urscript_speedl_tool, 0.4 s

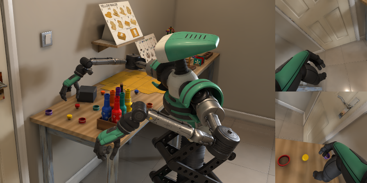R -353 698 1640, 1 100 0, -85 1 -52, 55, tips 15 12 125, 24 82 126, 6 82 125, -10 40 66, -22 39 59. L -77 630 949, 0 100 -1, 100 0 -5, 13, tips 15 -33 124, 24 -61 125, 6 -61 125, -10 -40 66, -21 -40 59. Base. Camera 822, 2 36 93, 100 -5 0

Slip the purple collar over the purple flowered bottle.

speedl(in_tool([-0.141, 0.196, 0.109, 0.00, 0.00, 0.50]), a=5) # right
rq_move(108) # right
set_thumb([0.000, 0.000, 0.000]) # right
set_index([0.000, 0.000, 0.000]) # right
set_middle([0.000, 0.000, 0.000]) # right
set_ring([0.000, 0.000, 0.000]) # right
set_little([0.000, 0.000, 0.000]) # right
speedl(in_tool([0.000, 0.000, 0.000, 0.00, 0.00, 0.00]), a=5) # left
rq_move(221) # left
set_thumb([0.000, 0.000, 0.000]) # left
set_index([0.000, 0.000, 0.000]) # left
set_middle([0.000, 0.000, 0.000]) # left
set_ring([0.000, 0.000, 0.000]) # left
set_little([0.000, 0.000, 0.000]) # left
set_base([0.000, 0.000, 0.000])
